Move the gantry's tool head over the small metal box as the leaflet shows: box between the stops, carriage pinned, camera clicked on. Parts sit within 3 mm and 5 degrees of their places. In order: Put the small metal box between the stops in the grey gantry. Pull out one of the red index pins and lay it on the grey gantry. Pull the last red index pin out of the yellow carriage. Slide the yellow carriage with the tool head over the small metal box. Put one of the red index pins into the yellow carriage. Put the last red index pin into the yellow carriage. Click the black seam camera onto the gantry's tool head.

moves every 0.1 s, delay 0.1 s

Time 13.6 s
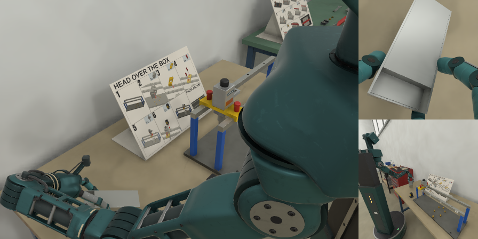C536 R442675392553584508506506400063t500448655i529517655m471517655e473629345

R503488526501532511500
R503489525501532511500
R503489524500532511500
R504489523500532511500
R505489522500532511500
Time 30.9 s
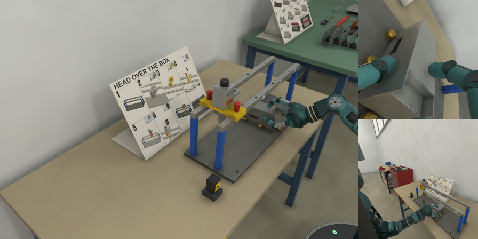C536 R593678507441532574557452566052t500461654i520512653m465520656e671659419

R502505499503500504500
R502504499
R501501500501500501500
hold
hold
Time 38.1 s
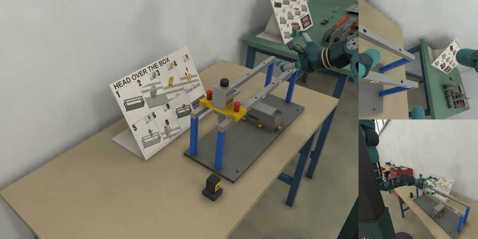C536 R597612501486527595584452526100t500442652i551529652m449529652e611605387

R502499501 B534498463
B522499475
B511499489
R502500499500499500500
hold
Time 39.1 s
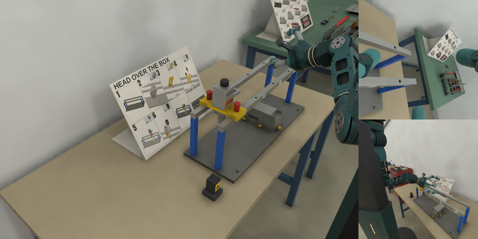C536 R595612503495528596586452519100t500441652i551529652m449529652e600605388

hold
R498501497498500501500t500502500i498499500m502499500
R492502494495500501500t500508500i493496500m507496500
R485504489490501502500t500512500i489494500m511494500
R480505484487501503500t500511500i489494500m511494500
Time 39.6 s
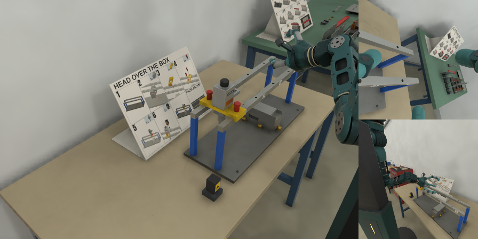C536 R593613502495532595586454520091t500447653i547527652m453527652e600605388

R479506480485501503500t500511500i489494500m511494500
R478506479484502502500t500512500i490494500m510494500
R478506479483502502500t500512500i490494500m510494500
R477506479483502502500t500512500i490494500m510494500
R477506478484502502500t500512500i490494500m510494500
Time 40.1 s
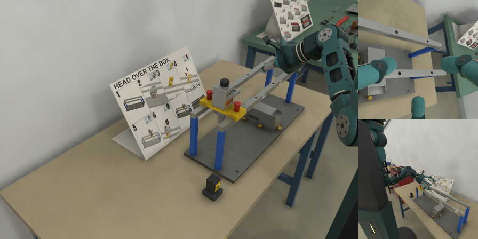C536 R581617491495557582589466529054t500465653i531518652m469518652e602605389

R476505478484503502500t500505500i492495500m508495500
R476505477483503502500t500504500i496498500m504498500
R476505477483503501500t500503499i498499499m502499499
R477505477484503501500t500510497i491495496m509495496
R477505476484503501500t500502499i498499499m503499499
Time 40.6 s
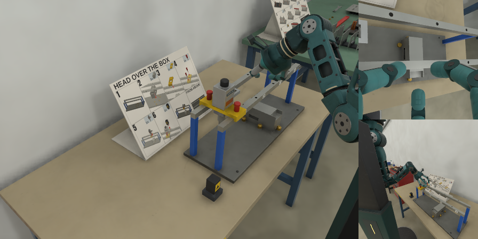C536 R568620478498578562592477532033t500476652i522513652m478513652e602605394

R476504475483503501500t500506498i492495497m508495497
R476504475483503500500t500496502i503502503m496502503
R476505477484504499500
R476508479484505499500
R477511483485505499500
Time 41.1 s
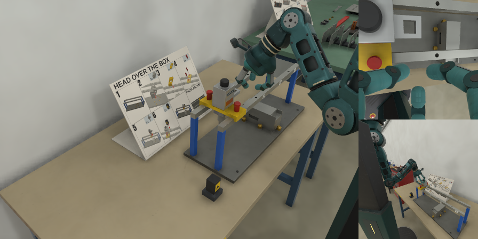C536 R556624465501593537594487531029t500477652i520511652m480512652e597604402

R480515487486505499500t500499500
R485519491490504499500
R491522495494503499500
R496523498
R499522499
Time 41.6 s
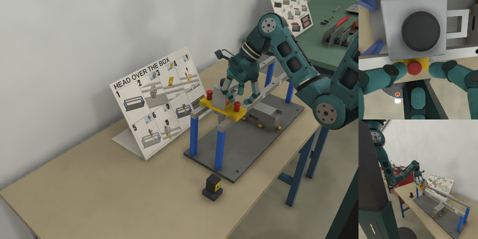C536 R547633460505598519596490526032t500476653i521512653m479512653e595604404

R501517499
R501511500
hold
R500502500
hold
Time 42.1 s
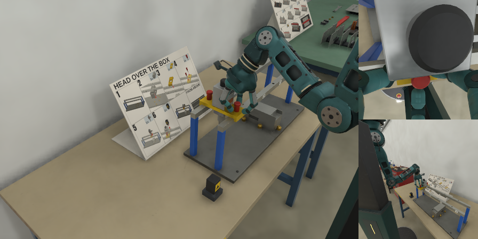C536 R548640460505598519596490526032t500476653i521512653m479512653e597604402

hold
R499500502t500503500i497498500m503498500
R497500503t500505500i495497500m505497500
R498500503t500505500
Rt500505500i495497500m505497500
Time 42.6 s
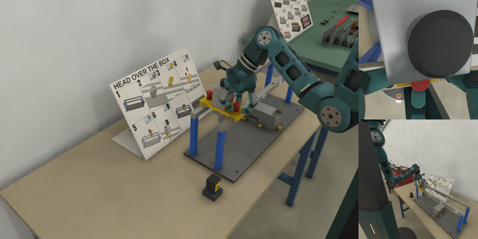C536 R547640460505598519596490526025t500479653i517510653m482510653e596604403

Rt500505500i495497500m505497500
Rt500505500i495497500m505497500
Rt500503498i495497497m505497497
Rt500509495i487492492m513493492
Rt500515491i480488486m520488486
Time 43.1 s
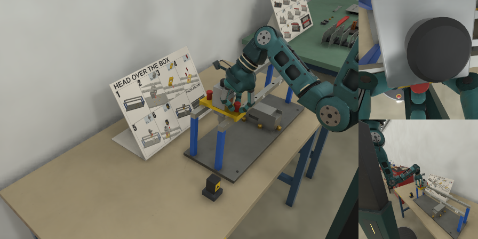C536 R547640460505598519596490526017t500483653i514508653m485508653e596604403

R499499500t500517491i479488486m522487486
R500494500m521488486
R500488500
R500480500
R500476500
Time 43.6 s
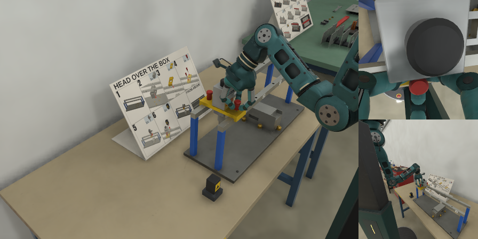C536 R547637460505598519596490526014t500484652i513507652m486508652e595604404

R501479500
R502484502499501500500
R509488507499503500500
R517491513499506500500
R527493523498511501500
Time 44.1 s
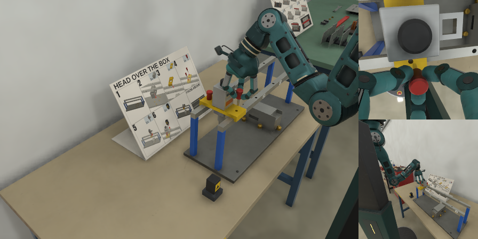C536 R549627462505598518597491523014t500484652i513507652m486508652e593603409

R534495531498514501500
R535499537498515500500
R533502541499516500500
R530504543500516500500
R528505544500516499500
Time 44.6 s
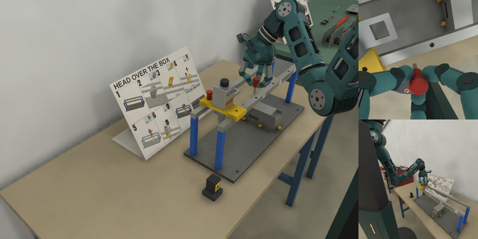C536 R567626480507599513600493497014t500484652i513507652m486508652e595601418

R529505544500516499500
R530504543500515500500
R531504543501515500500
R531504543501515499500
R532503542501515499500
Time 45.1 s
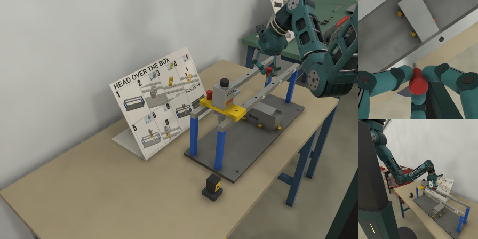C536 R583629502511599509595492470014t500484652i513507652m486508652e599596433

R532502542501515500500
R533502541501515500500
R533502541501514499500i481488488m520487487
R533502540501514498500m520487487
R530503536502513499500m520487487
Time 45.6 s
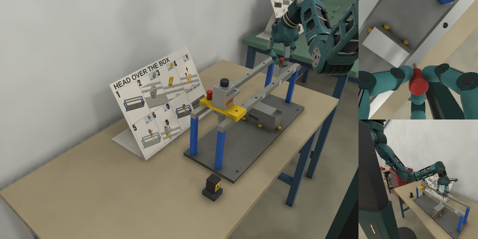C536 R601630524514599506583491445014t500484652i513507652m486508652e605586448

R524505527502510499500i481488488m520487487
R516507518501507499500i481488488m520487487
R507507508501504499500i481488488m520487487
R502506502i481488488m520486487
Ri481488488m520486487
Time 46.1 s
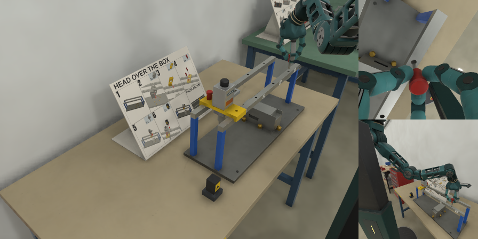C536 R611634534516599505574491434014t500484652i513507652m486508652e608581454

Ri481488488m520486487
R499500500i481488488m520486487
Ri481488488m520486487
Ri481488488m520486487
Ri481488488m520486487
R501501499500500501500i481488488m520486487
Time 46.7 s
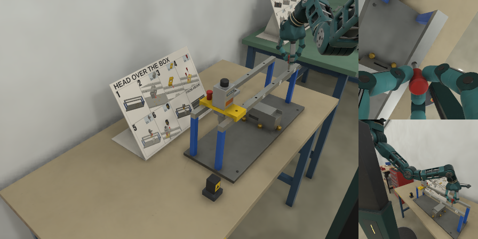C536 R611634534517598505575491434014t500484652i513507652m486508652e608581454

R502503499499500503500i481488488m520486486
R502505500499500504500i481488488m520486486
R501505501i481488488m520486486
R500505500i481488488m520486486
R499505500i481488488m520486486
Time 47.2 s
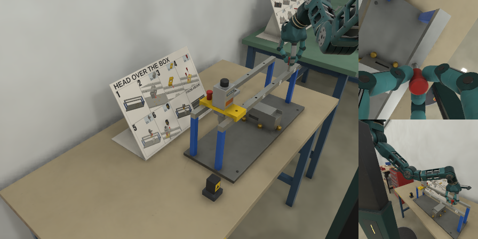C536 R611637534513599504575493434014t500484652i513507652m486508652e609580454

R499506499i481488488m520486486
R500505500i481488488m520486486
R500505500i481488488m520486486
R500505500i481488488m520486486
R500506500i481488488m520486486
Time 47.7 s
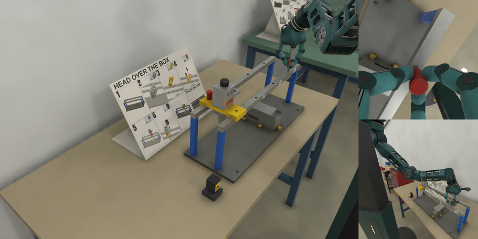C536 R611640534513599504575494434014t500484652i513507652m486508652e609580454

R500506499i481488488m520486486
R500505500i481488488m520486486
R500506499i481488488m520486486
R500505500i481488488m520485486
R500505500i481488488m520485486
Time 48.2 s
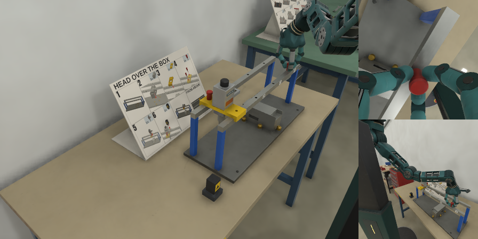C536 R611643534513599504575493434014t500484652i513507652m487508652e609580454

R500503500i482488488m520485486
Ri482488488m519485486
Ri482488488m519485486
Ri482488488m519485486
Ri482488488m519485486
Rt500509496i490494495m510492494
Rt500499500i499500500m501500500
Ri501500500m499500500
Rt500499500i501501500m499501500
R500501500t500498500i501501500m499501500
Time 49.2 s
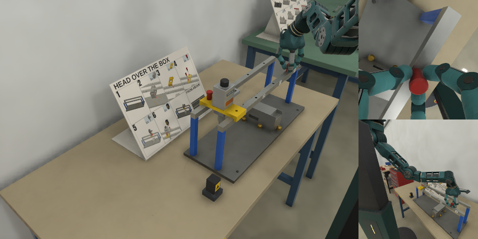C536 R611643534513599505575494434018t500482652i514508652m485509653e609580454

Rt500498500i502501500m498501500
Rt500494500i506504500m495503500
Rt500495500m494504500
Rm496503500
hold
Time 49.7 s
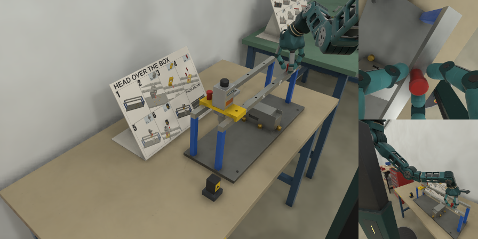C536 R611644534513599505575493434030t500476652i520511652m480511652e609580454

R500497500
R500492500
R498485499
R494477498499500500500
R485477493
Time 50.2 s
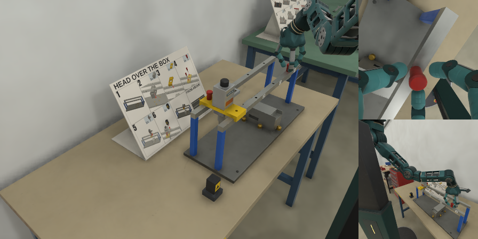C536 R611639534513599505575494434032t500476652i521512653m479512652e608581454

R473482488498499500500
R462490482497499500500
R454493479497499500500
R451496476497500500500
R451496475497500501500
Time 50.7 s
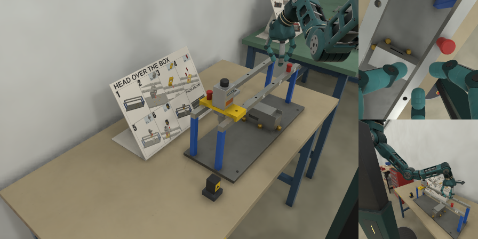C536 R593632526512599501576491435032t500476652i521512653m479512652e599586449

R452496475497499501500
R453496474497499501500
R454495474
R454495472498500501500
R454495472
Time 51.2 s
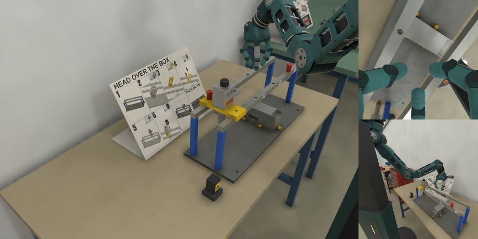C536 R567629513511599497576490436032t500476652i521512653m479512652e589590441

R454495471498500501500
R454494471498499501500
R455494471498499502500
R457495469
R460498465
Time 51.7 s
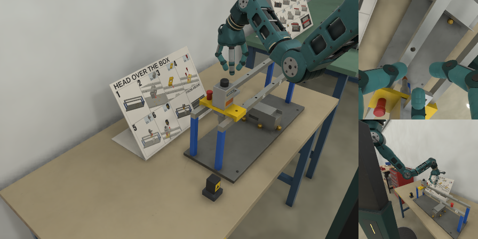C536 R543627498509599495577490437032t500476652i521512653m479512652e579592435

R465502463499499501500
R471507462499497501500
R480513467
R489518478
R495521489499499501500
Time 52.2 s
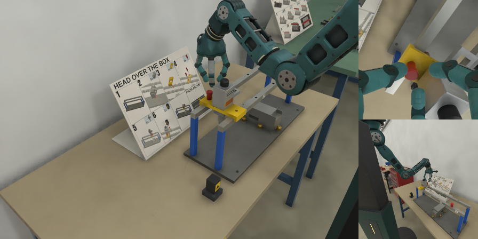C536 R527630480509599494579490439032t500476652i521512653m479512652e576595425

R498522496
R500519500
R500514500500500500500
R500508500
hold
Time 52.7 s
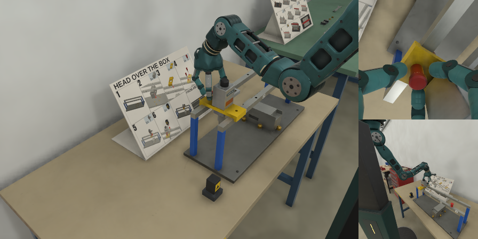C536 R526640479508599493579490440032t500476652i521512653m479512652e577596423

hold
hold
R500500501t500504500i496497500m504498500
R500500502
Rt500504500i495497500m504498500
Rt500504500i495497500m504498500
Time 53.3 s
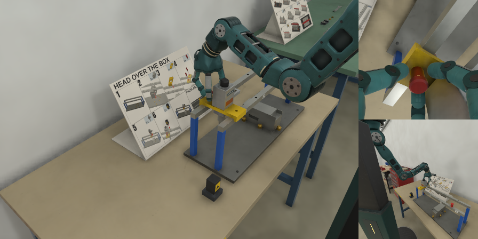C536 R526640479508599494579490440025t500479652i518510653m482510652e577596423

Rt500504500i495497500m504498500
Rt500504500i495497500m504498500
Rt500500501i499499499m501500500
Rt500506497i491495495m508495495
Rt500512493i483490489m516491490
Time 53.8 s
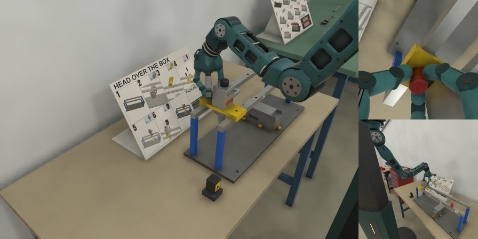C536 R526640479508599494579490440018t500482653i514508653m484509653e577596423

Rt500517490i478488485m521488486
R500494500t500516492i479488487m520488488
R500487500
R500479500
R500475499
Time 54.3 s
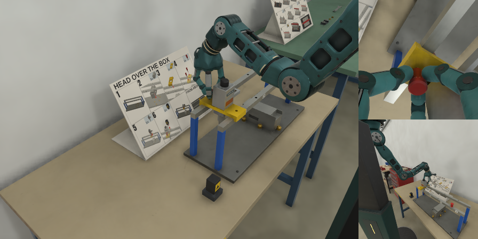C536 R526636479508599494579490440014t500484652i512507652m486508651e576596424

R499478499
R497484497500498500500
R489490488500493500500
R482494477501489501500
R480502464501484501500
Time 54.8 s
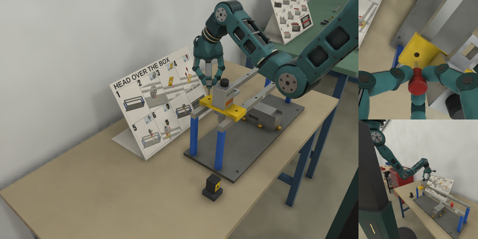C536 R523627476508600495583490445014t500484652i512507652m486508652e574595424

R483509455501480502500
R493519454500479503500
R504527459501482504500
R510533471501487505500
R512534483501491505500
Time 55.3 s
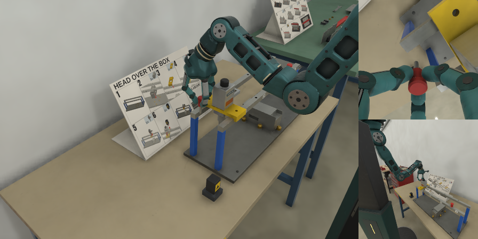C536 R519636455504600500597496475014t500484652i512507652m486508652e583601410

R509532494
R505528500500499502500
R501521501
R501513501
R501506501
